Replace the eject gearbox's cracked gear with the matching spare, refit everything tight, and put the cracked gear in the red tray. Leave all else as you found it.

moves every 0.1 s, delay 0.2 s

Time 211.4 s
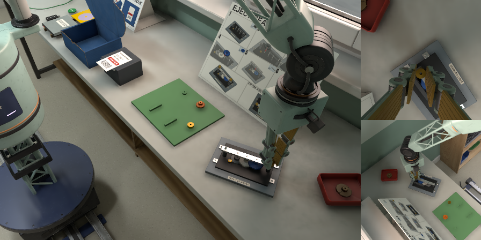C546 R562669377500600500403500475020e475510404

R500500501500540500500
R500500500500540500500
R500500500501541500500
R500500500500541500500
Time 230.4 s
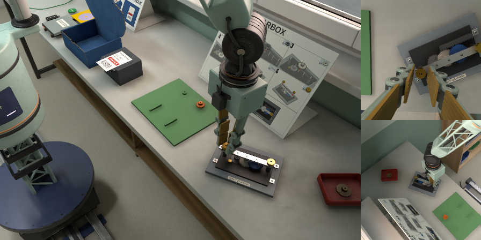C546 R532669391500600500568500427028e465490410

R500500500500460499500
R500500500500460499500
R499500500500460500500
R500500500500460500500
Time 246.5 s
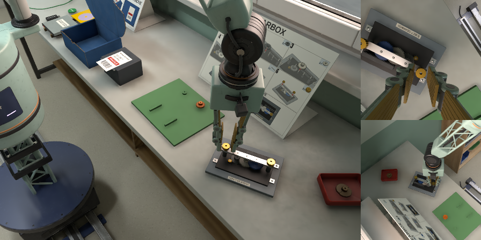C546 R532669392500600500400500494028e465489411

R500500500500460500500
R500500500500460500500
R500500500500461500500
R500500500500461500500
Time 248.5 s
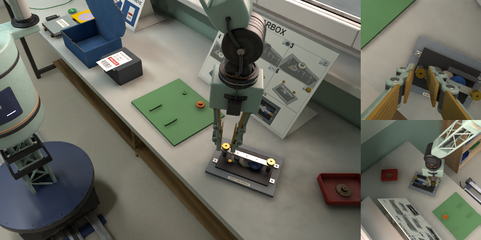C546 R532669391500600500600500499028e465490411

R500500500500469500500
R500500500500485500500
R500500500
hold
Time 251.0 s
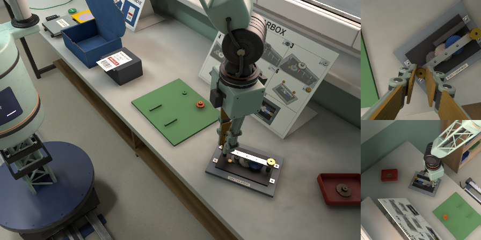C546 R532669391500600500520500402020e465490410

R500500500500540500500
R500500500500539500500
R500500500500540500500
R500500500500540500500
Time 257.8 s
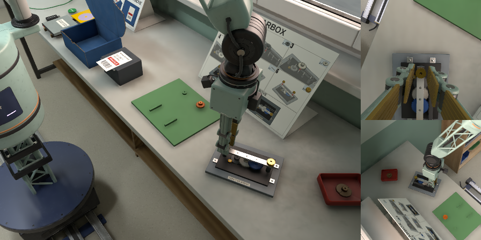C546 R532669391500600500548500588028e465490410

R500500501500500500472
hold
hold
hold
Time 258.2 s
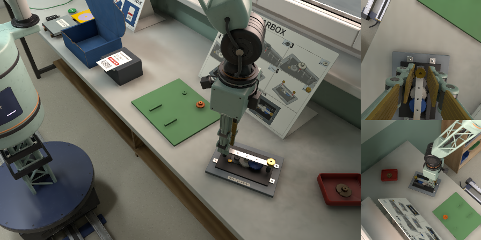C546 R532669391500600500548500588028e465489410

hold
hold
hold
hold
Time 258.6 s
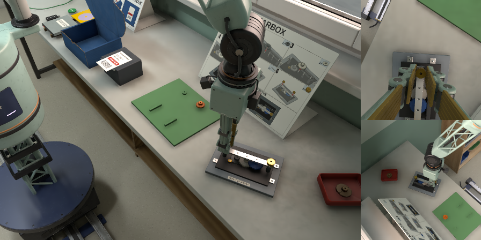C546 R532669391500600500548500588020e465489411

R500500500500505500500
R500500500500520500500
R500500500500534500500
R500500500500539500500
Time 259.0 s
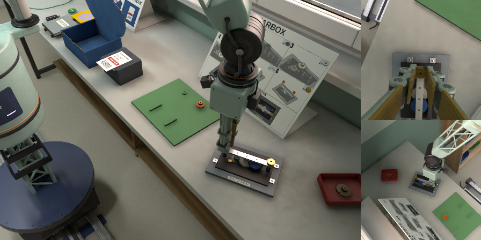C546 R532669391500600500559500581020e465489411

R500500500500540500500
R500500500500539500500
R500500500500539500500
R500500500500540500500
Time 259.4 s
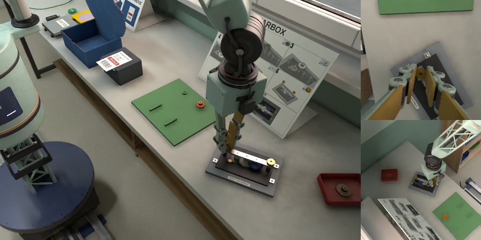C546 R532669391500600500595500533020e465489411

R500500500500539500500
R500500500500539500500
R500500500501540500500
R500500500501540500500
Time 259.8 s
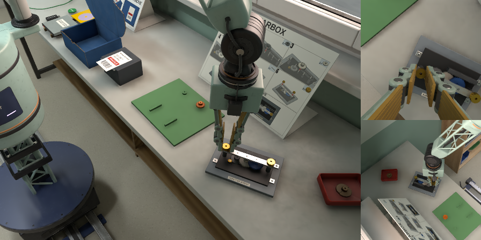C546 R532669391500600500596500473020e465490411

R500500500500539500500
R500500500499539501500
R500500500500540500500
R499500500501540499500
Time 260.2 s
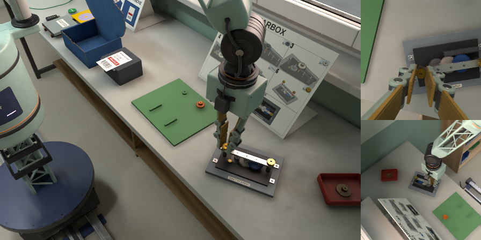C546 R532669391500600499564500423020e465490411

R499500500501539499500
R500500500500539501500
R500500500500539502500
R500500500500540501500
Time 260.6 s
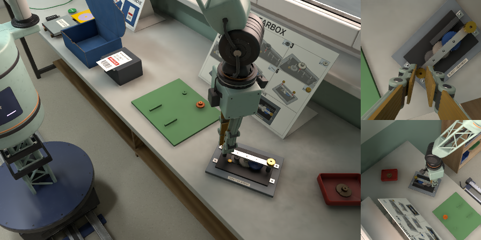C546 R532669391501600500508500400020e465489410

R499500500500540499500
R499500500500539499500
R500500500500539500500
R500500501501540501500
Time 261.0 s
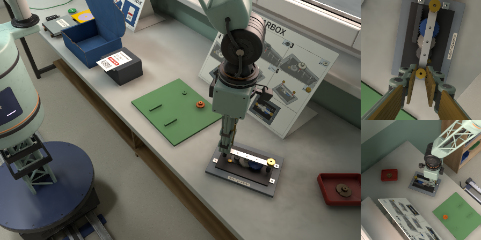C546 R532669391501600500450500414020e465489411

R500500501501540501500
R500500500500539500500
R500500500500539500500
R500500501500539500500
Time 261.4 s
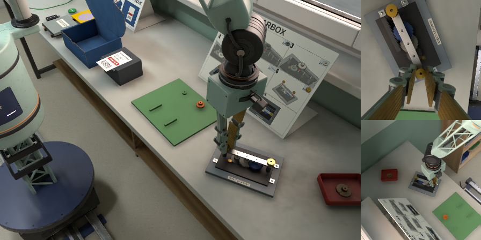C546 R532669391500600500409500458020e465490410

R500500501500540500500
R500500501500540500500
R500500500500540500500
R500500500500540500500
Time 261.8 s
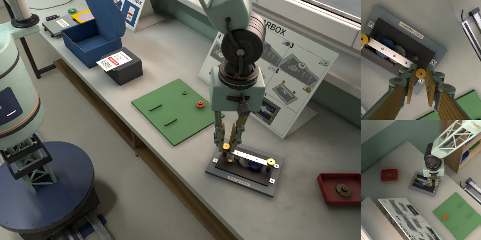C546 R532669391500600500401500516020e465490411

R500500500500540500500
R500500500500541500500
R500500500500533500500
R500500500500517499500
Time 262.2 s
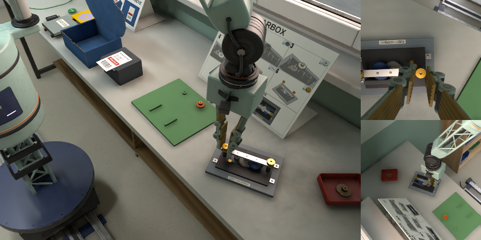C546 R532669391500600500428500570021e465490411

hold
hold
R500500500500515501500
R500500500500529501500
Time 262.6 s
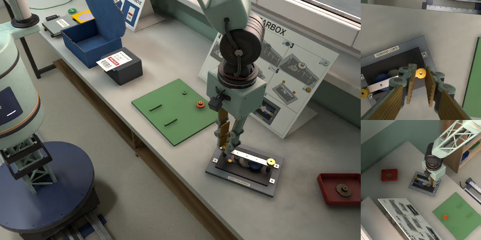C546 R532669391501600500439500580020e465489410

R500500500500535500500
R500500500500533499500
R500500500500520500500
hold
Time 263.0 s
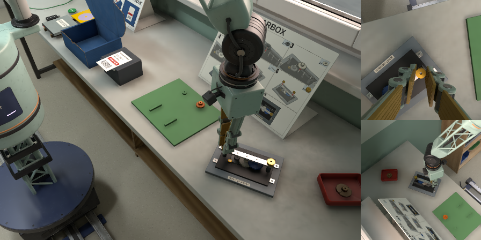C546 R532669391501600500481500598020e465490411

R500500500500501500500
hold
hold
R500500500500500501510
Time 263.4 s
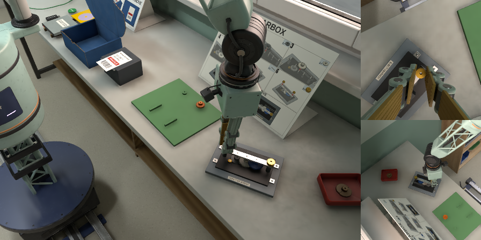C546 R532669391501600500487500599020e465490410

R500500500500500501509
hold
hold
R500499500
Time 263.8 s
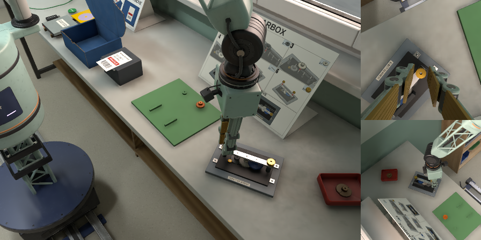C546 R532669391500600500487500599029e465490410

R500493500
R500486500500497499505
R499482500499486498500
R499483500498474497512
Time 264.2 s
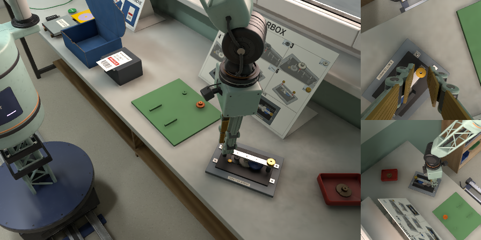C546 R532666391500600500486500599029e464488411

R499486501498467496500
R498489501497465495511
R498489500495465494500
R496489501494465494507
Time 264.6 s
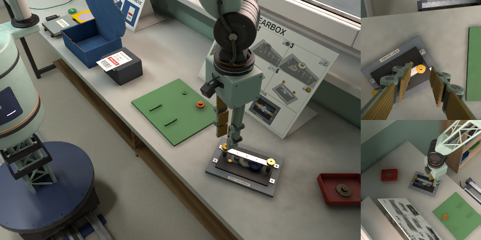C546 R532660391507600498443506582049e458481412

R496489501493466493500
R495488500492467492503
R493485501490470490500
R491483502489474488500
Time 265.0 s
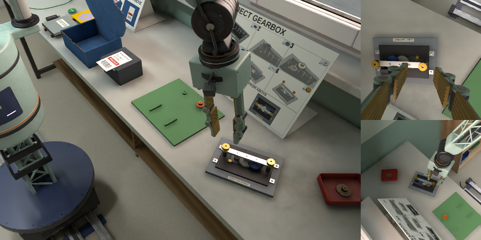C546 R530655392520598494411521542060e452473414

R488482502488479486500
R486484501488481486500
R486488501486479490500
R488492502484475494500
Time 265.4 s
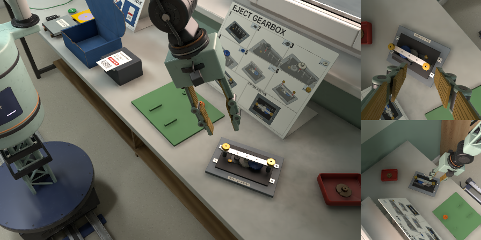C546 R525648392542590488410543504060e444464416

R490494501482473497500
R490494501481473500500
R491493501484478501500
R491493501489485501500
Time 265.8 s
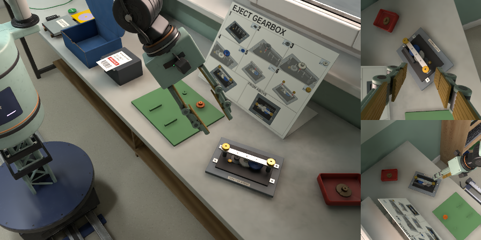C546 R520644393554583484421543457060e441461416

R494495500495492501500
hold
hold
hold
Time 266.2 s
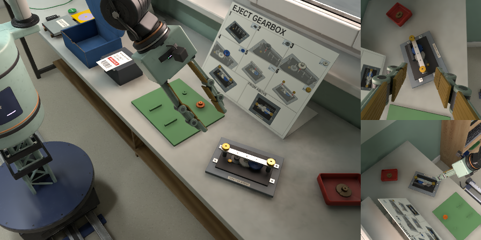C546 R518642393555582484428537441060e439460416

hold
hold
hold
hold
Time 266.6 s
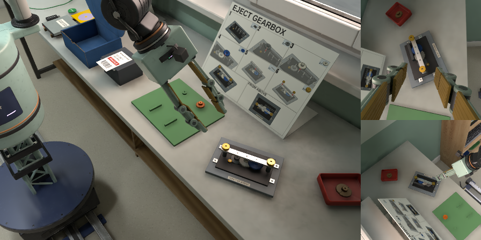C546 R518642393555582484428537442060e439460416

hold
hold
hold
hold
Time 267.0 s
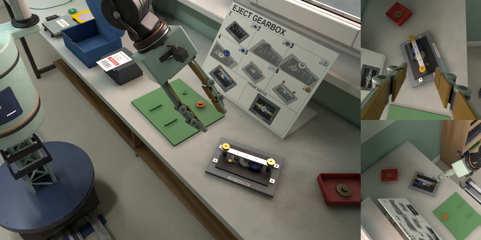C546 R518642393555582484428537442060e439460416

done
